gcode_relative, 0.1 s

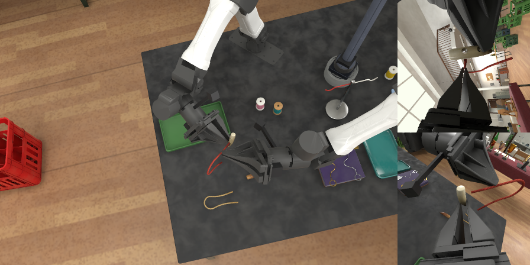R 471 -110 213, 22 92 -32, 88 -4 47, 11. L 511 -83 256, 71 -67 21, 50 27 -82, 3. Camera 719 114 1128, -22 -31 -93, -62 78 -11

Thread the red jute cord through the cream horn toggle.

T1 G91 G1 X0.0 Y0.0 Z0.0 A0.0 B0.0 C0.0 S7.7
T2 G91 G1 X0.0 Y-0.4 Z-0.5 A0.0 B0.0 C0.0 S2.4
